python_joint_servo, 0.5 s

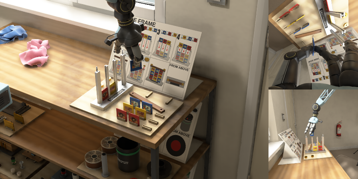R joints 53 29 20 110 -9 31 -84, 604 -389 219, 22 -6 -97, 58 81 8, 0, tips 0 -11 175, 30 107 170, 0 9 178, -30 102 174. Torso joints 514. Camera -780 -1179 1075, 73 42 -53, 48 -88 -3
arm.servo_j([0.928, 0.497, 0.342, 1.921, -0.154, 0.540, -1.462])
arm.gripper.move(0.000)
arm.move_thumb(0.000, -0.011, 0.175)
arm.move_index(0.030, 0.107, 0.170)
arm.move_middle(0.000, 0.009, 0.178)
arm.move_ring(-0.030, 0.102, 0.174)
torso.move(0.514)

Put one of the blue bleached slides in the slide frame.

arm.servo_j([0.965, 0.485, 0.550, 1.908, -0.165, 0.653, -1.787])
arm.move_thumb(0.000, -0.003, 0.172)
arm.move_index(0.030, 0.098, 0.175)
arm.move_middle(0.000, -0.004, 0.172)
arm.move_ring(-0.030, 0.108, 0.170)
